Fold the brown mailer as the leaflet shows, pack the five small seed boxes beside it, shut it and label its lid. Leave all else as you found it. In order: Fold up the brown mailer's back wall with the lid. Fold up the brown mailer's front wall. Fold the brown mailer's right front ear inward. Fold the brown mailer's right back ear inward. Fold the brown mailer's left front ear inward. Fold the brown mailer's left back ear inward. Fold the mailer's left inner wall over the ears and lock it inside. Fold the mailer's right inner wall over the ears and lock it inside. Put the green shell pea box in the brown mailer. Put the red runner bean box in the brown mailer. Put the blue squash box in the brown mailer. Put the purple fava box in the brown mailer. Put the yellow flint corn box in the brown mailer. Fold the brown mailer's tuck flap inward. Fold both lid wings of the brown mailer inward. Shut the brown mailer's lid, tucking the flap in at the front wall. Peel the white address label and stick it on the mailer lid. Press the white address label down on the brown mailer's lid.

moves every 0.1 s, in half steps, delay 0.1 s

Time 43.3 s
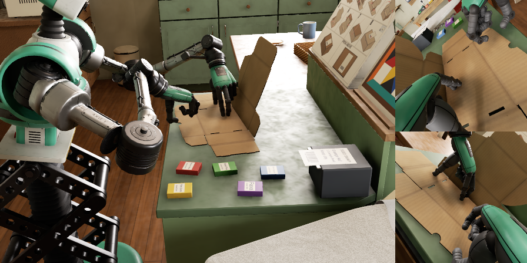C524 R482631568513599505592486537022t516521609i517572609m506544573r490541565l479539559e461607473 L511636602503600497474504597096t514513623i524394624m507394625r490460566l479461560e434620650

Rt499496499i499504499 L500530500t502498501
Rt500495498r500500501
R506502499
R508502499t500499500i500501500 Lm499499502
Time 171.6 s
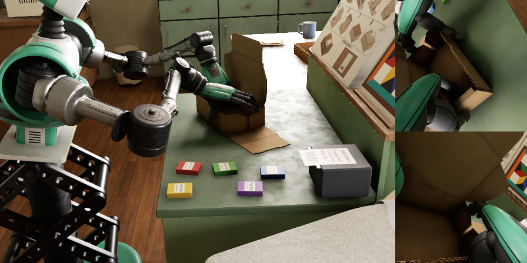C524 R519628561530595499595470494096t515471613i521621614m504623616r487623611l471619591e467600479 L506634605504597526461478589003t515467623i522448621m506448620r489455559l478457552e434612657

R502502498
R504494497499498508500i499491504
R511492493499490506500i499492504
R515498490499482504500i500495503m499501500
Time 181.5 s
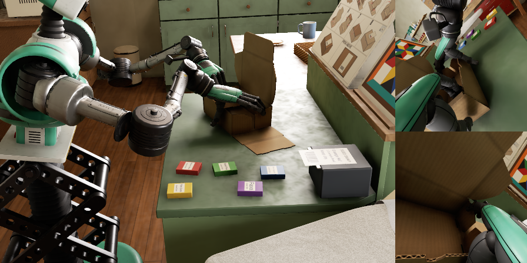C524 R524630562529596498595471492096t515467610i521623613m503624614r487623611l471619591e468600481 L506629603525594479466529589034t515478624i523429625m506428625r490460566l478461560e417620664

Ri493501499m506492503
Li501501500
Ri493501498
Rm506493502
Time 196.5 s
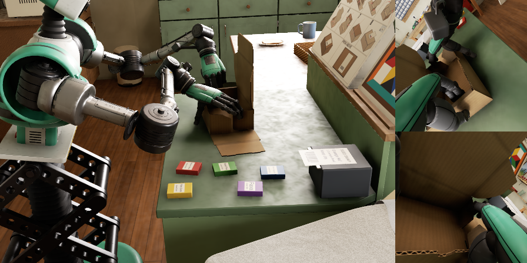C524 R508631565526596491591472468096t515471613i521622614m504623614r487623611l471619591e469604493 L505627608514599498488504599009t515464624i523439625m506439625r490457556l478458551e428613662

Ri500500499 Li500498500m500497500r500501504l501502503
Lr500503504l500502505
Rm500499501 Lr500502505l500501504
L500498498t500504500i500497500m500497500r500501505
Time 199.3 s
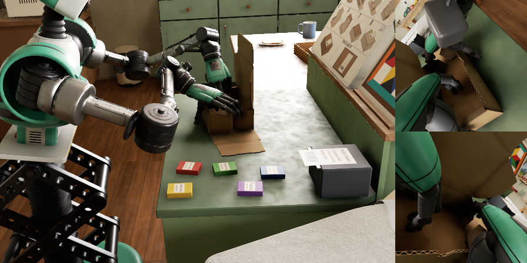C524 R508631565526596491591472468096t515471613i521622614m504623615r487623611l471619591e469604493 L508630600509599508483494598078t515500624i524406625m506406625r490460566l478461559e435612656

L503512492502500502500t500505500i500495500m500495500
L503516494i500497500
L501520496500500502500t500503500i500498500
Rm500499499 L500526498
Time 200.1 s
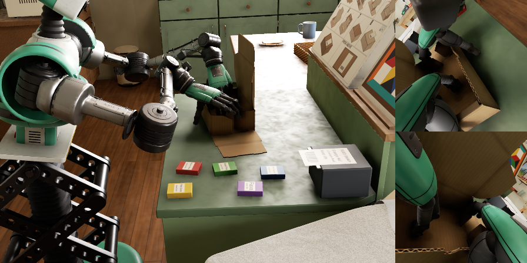C524 R508631565526596491591472468096t515471613i521622614m504622614r487623611l471619591e469604493 L509635599508599508483494598096t514513623i524399625m506399625r490460566l478461559e435613655

R504500501m500500501 L500524500m500501501
Lt501493502i500503501
R502500496500492502500 Lt501494502i500506502m500505502
R500500486500480502500 Lt500483503i499513502m500512501r500500498l501500499
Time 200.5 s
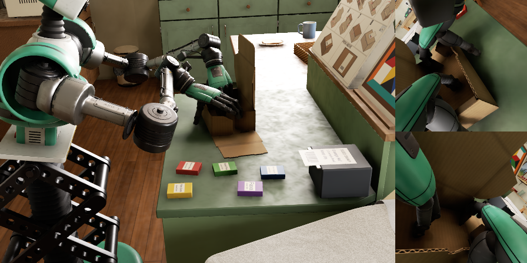C524 R508631565526596491590472468096t515471613i521622614m504623614r487623611l471619591e469604493 L509635599508600505483496598096t515509624i524398625m506397624r490460566l478461559e435614655

R497500477500470502500 Lt501471504i499518503m500518501r500500497l501500497
R495500475500466502500 Lt501474503i499515502m500516500
R497500475502464500500 Lt501489502i500511502m500504501r500500497l501500497
R497500475502464500500e479484429 Lt501504499i500507501m500495500r500500497
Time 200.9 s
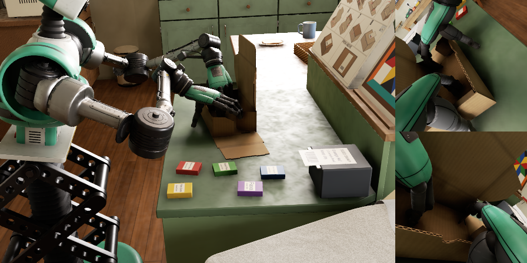C524 R507631562526596495595473485096t515471613i521622614m503623615r487623611l471619591e467603482 L509635599508600504483497599068t515490628i523402626m506413625r490460564l479461557e434614655

R495498477500468502500m501500500e478480435 Lt500511498i501504500m500493500l500499498
R493492479500474502500 Lt500511498i501502500m500493500r500500497l500500498
R490486483502478500500i500500499 Lt499506499i501505500m499500500l500499498
R488482484502484498500 Lt500503499i501498500m500496500r499499498
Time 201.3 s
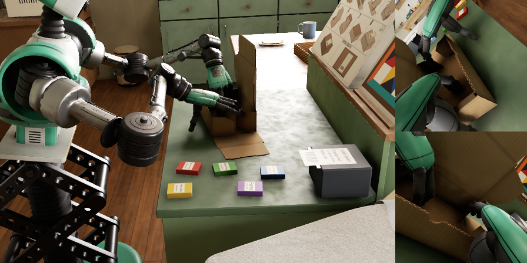C524 R506630557526596501596474507096t515471613i521622614m504622615r487623611l471619591e462600469 L509635598508600504483497599077t515498626i523405626m506406625r491460560l479460554e434614655

R488474482501486496500 Lt500506499i501495500m500493500r499500505l500501504
R493468477501486494500 Li501494500m500492500r500500505l500501505
R500464468501486492500 Li502494500m500493500
R509458459504488488500 Li502495499r500500502l500500502
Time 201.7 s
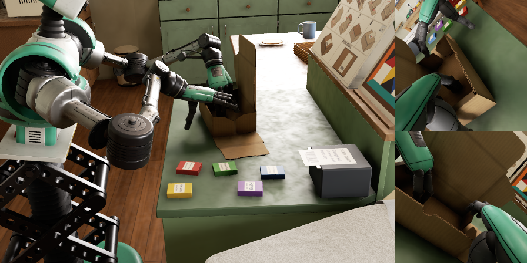C524 R503625554529596505594471519096t515471613i521622613m504623615r487623611l471619591e458597461 L509635599508600504483497598088t515505625i523402626m506402625r490460563l479461557e434614655

R516454456506488487500 Lm500495500r500500502l500500502
R518454454506488487500 Li501497498m500495500r500500502
R515466464504492488500 Li501495498
Li501494497m500493501
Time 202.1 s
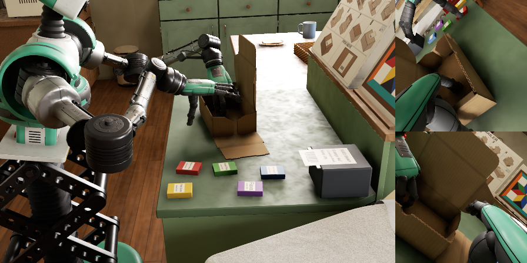C524 R505615545537592511589462526096t515471613i521622613m504623615r487623611l471619591e449592449 L509635599508600504483497598089t515506625i524402627m506402625r490460566l479461559e434614655

R506498497 Li501493497m500492501
Li502493496
Li502493495m500492501
Li501494495m500492501
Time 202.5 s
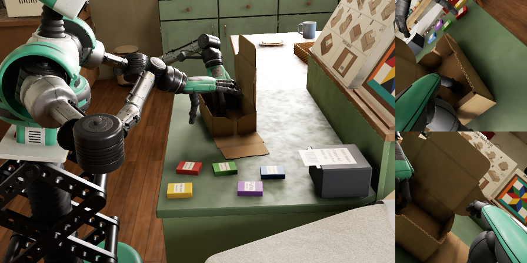C524 R506613543539591512587459527096t515471613i521622613m504623615r487623611l471619591e447591447 L509635599509600505483497598091t515506625i524399626m507401625r490460566l479461559e434614655

Li500499499
R506504499 Li499504503m499491501
R506504497 Li499505504m499490501
Lm499489501
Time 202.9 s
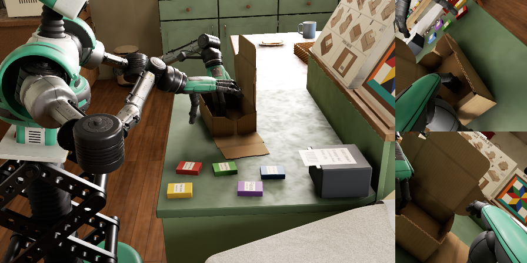C524 R506613543539591512587459527096t515471613i521622613m504623615r487623611l471619591e447591447 L509635599509600505483497598092t515506625i525396623m506402625r490460566l479461559e434614655

Li499503501
Lm500488501
hold
R518500498500498500500 Li500502500m500487500
R535498496500496502500 Li500502500
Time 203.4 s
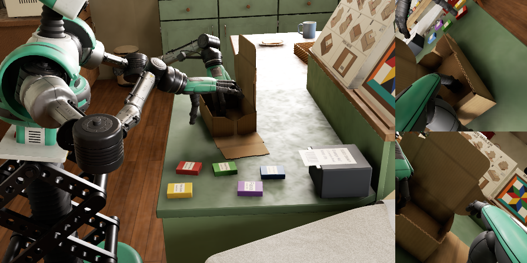C524 R506613543539591512587459527096t515471613i521622613m504623615r487623611l471619591e447591447 L509635599509599505483497598090t515506625i523399625m506402625r490460566l479461559e434614655

R545498494500496502500 Lm500487500
R543498491500496500500e502490500 Lm500486500
R538500489
R532500484
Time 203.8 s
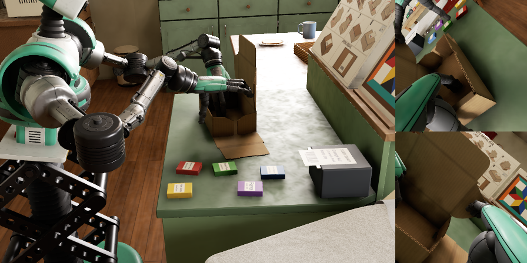C524 R513613542538592513587460529096t515471613i521622613m504623615r487623611l471619591e447590447 L509635599509599505483497598090t515506625i524400625m506402625r490460566l479461559e434614655

R530502484 Lm499486500
R532502486 Lm500486500
R533502492m499501500
R534502498 Lm500487499
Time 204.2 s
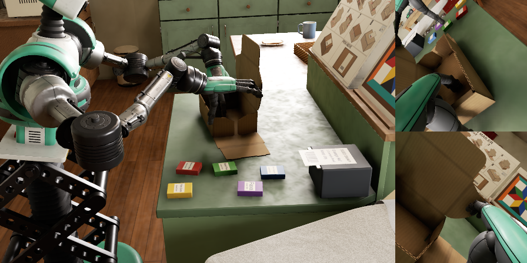C524 R519613539539591513586459530096t515471613i521622613m505622615r488623611l471619591e447589446 L509635599509599505483497598091t515506625i523401625m506399625r490460566l479461559e434614655

R534502500 Li500499500m500490499
R534502504
R531502508 Lm500492499
R531502512i500501500 Lm500493499
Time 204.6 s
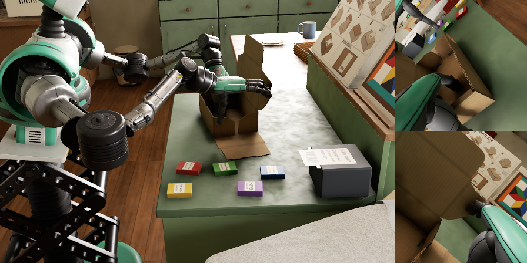C524 R526613539538591513586459530096t515471613i521621613m504623615r488623611l471619591e449590449 L509635599509599504483497598093t515506625i523401625m506396625r490460566l479461559e434614655

R523502511 Li501499500m500494500
Ri500503500 Lm500502500
R506502503i500504499 Lm500509501
Lm500509501
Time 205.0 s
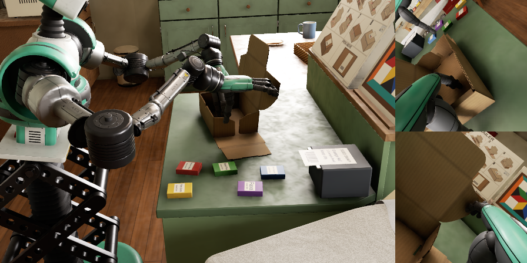C524 R530613541538591513586459530096t515471613i521620615m504623615r488623611l471619591e452591451 L509635599508600504483497599095t515506625i523401625m506391625r490460566l479461559e434614655

R506502503i500504498 Li502498500m500506500
hold
R506502503i501503498 Li502497500m501503500
Ri501503497 Li502497499m501502500
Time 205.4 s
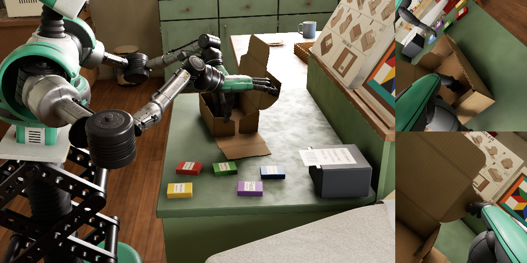C524 R530613541539591513586459530096t515471613i520622615m504623615r488623611l471619591e452591452 L509635599508600504483497598091t515506625i523401626m506399625r490460566l479461559e434614655

R506502501 Li502496499
R506502503i502503498
Li502496499
hold
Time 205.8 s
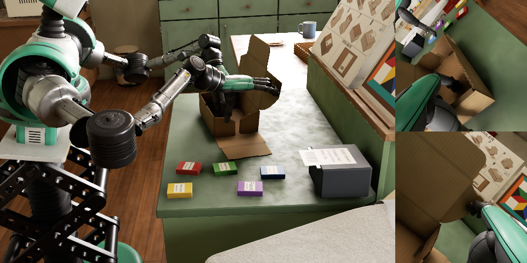C524 R530613542539591513586459530096t515471613i520622613m504623615r488623611l471619591e452591452 L509635599508600504483497598091t515506625i523401626m507400625r490460566l479461559e434614655

R493502493
R478502485 Li503497498
R468502482i502502499 Lm500502501
R464502485 Li503497498
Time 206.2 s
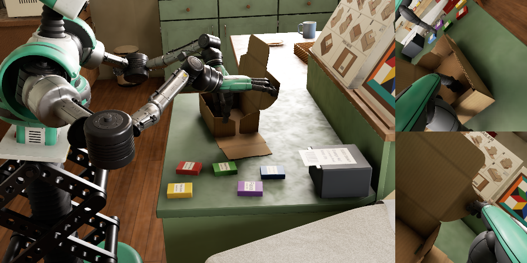C524 R528613540539591513586459529096t515471613i521624612m504623615r488623611l471619591e451591450 L509635599508600504483497598091t515506625i523400626m507400625r490460566l479461559e434614655

R464502483i501500500
R463502475500500502500i499498501 Li502498500m499501502
R464502469
R468502466i499498501 Li500500501m500499502
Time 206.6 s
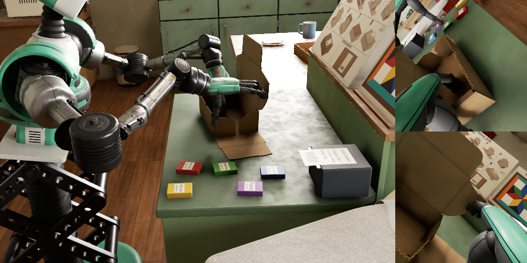C524 R520613536539591513586459530096t515471613i522624612m504623615r488623611l471619591e445590445 L509635598509600504483497598092t515506625i526397624m506401624r490460566l479461559e434614655

R479502477 Li499501501m500499502
R493502491 Li499502501
Li498502500m500498502
Li498503500
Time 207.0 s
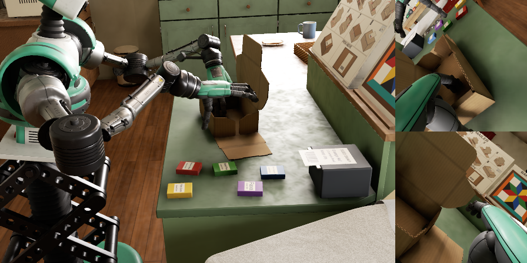C524 R515613531539591513586459530096t515471613i521622613m504623615r488623611l471619591e439588440 L509635598509600505483497598092t515506625i526397625m506401625r490460566l479461559e434614655

Li498503501
Lm501497502
Rm500499500 Li499503501
Rt500503502i498497503m500486503r500495502
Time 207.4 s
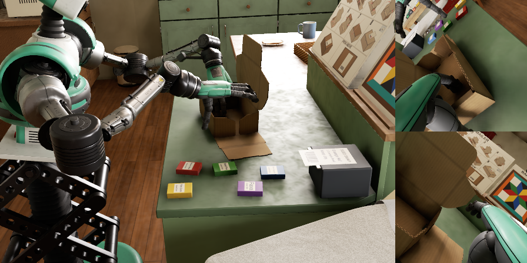C524 R515613531538591513586459530096t515471613i521622613m504623615r488623611l471619591e439588440 L509635598509600504483497599091t515506625i524399625m506401625r490460566l479461559e434614655

Rt501508506i496491507m500452499r500464507l500487510 Lm501496502
Rt500513508i495486509m501431476r501429487l504450514
Rt500513507i496487507m502443461r502431462l507426490
Rt502509504r502460451l506441461 Lm501495502
